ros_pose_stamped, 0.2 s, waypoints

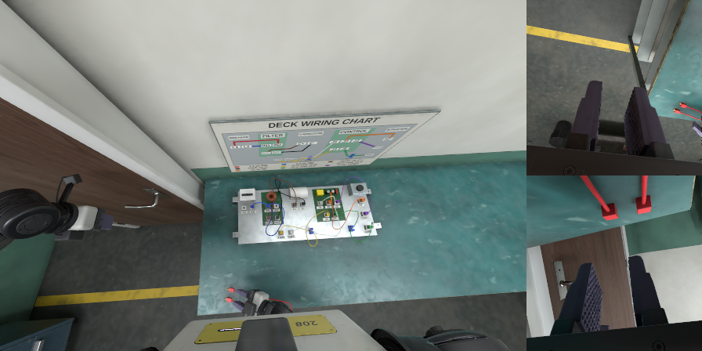R 34 94 76, 29 80 -53, -94 34 0, 28. L 300 450 337, 0 0 -100, 0 -100 0, 24. Base. Head -4 69. Camera 216 -4 851, 36 -2 -93, -6 -100 0
right_pose: {position: {x: 0.0340, y: 0.0944, z: 0.0758}, orientation: {x: -0.502, y: 0.717, z: 0.277, w: 0.395}}
right_gripper: {position: 0.0278}
left_pose: {position: {x: 0.3001, y: 0.4500, z: 0.3374}, orientation: {x: 1.000, y: 0.001, z: 0.001, w: 0.000}}
left_gripper: {position: 0.0240}
base: {forward: 0.0000, left: 0.0000, turn_left: 0.000}
head: {pan: -0.063, tilt: 1.201}

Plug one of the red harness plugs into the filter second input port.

right_pose: {position: {x: 0.0378, y: 0.1062, z: 0.0678}, orientation: {x: -0.503, y: 0.717, z: 0.277, w: 0.395}}
left_pose: {position: {x: 0.3003, y: 0.4499, z: 0.3374}, orientation: {x: 1.000, y: 0.001, z: 0.001, w: 0.000}}
base: {forward: 0.0000, left: -0.0001, turn_left: 0.000}
